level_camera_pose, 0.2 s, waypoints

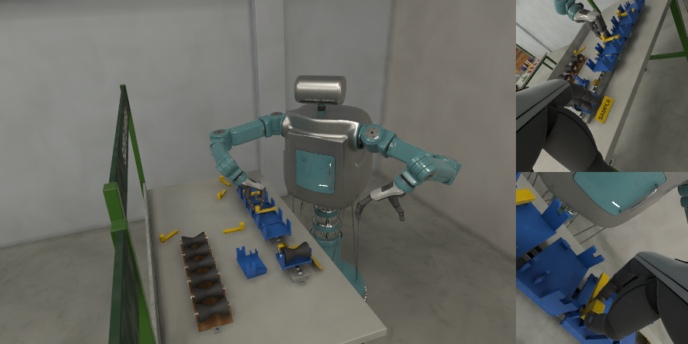R -41 749 1292, 6 98 -18, 96 -1 28, 6, tips 15 31 124, 16 59 126, 7 45 62. L 373 658 1031, 0 100 0, 96 0 -27, 96, tips 15 22 118, 21 -115 119, 5 -115 120. Base. Camera 849, -2 42 91, 100 5 0
R490687573506598482596499528006t500500500i500500500m500500500 L593664508500600500596500473096t500500500i500500500m500500500 B500500500

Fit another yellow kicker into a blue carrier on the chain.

R490688572501600494596500528000t502512497i502488496 L593665508
